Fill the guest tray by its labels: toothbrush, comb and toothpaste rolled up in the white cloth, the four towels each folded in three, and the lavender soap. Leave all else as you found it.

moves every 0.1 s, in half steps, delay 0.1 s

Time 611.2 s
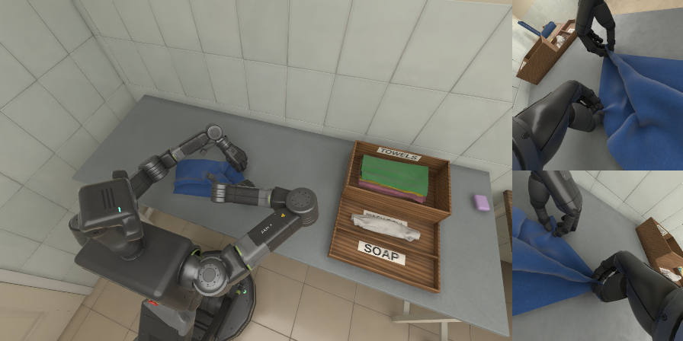C558 R470738375502600501574498567003t514540623i521557625m504558625r487554622l472555609e522673329 L458744414501600499420502560001t516458622i521442625m504442624r488445622l472443609e375706393

Lm500503499r500502500l500501500
Ll500501500
Lt500491497i499508497
Lm501503499l500501500
Li499509497
R497496499 L496496499r500501500l500501500
R498490501500498500500 L495486497
R498486501500496500500 L492478496500498500500
R498484501498496501500 L492472496500496500500t501490496l500501500
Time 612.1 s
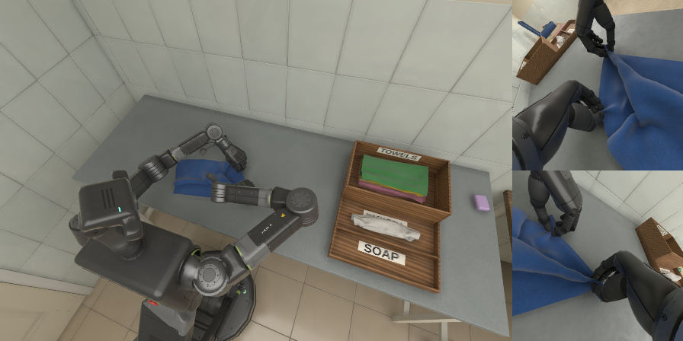C558 R470738375501600501574498567003t514540623i521557625m504558625r487554622l472555609e522673329 L458743413501600499420501560000t516458622i521442625m504443624r488447622l472445609e374705393

R496484499498496501500 L492472496501496502500
R496484501501496502500 L494472495501496502500
R498486501501496502500 L494472495502496499500
R498486501498496501500 L494472495502496499500
R494476502498490501500 L486464494500492500500
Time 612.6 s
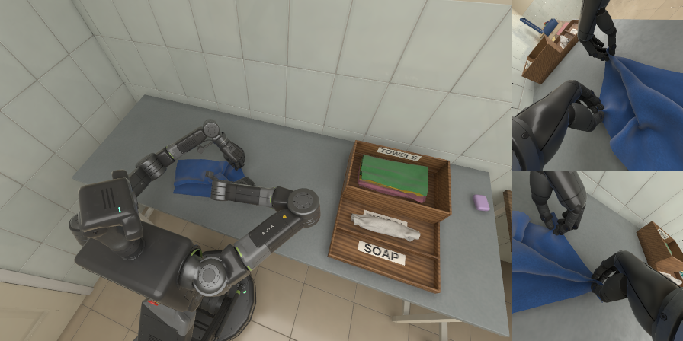C558 R470734375500600500571500570003t514540623i521557625m504558625r487553622l472555609e523670327 L457735413501600500417500556000t516458622i521442625m504443624r488447622l472446609e372703395

R490456503500480500500 L474452489500482500500m500503499
R487442500502472499500 L464442486500476500500
R485438500502468499500e514464471 L462440485500474500500
R488440502500468500500e510468472 L462440487498474501500
R488440502500468500500e512472471 L464440486498474501500
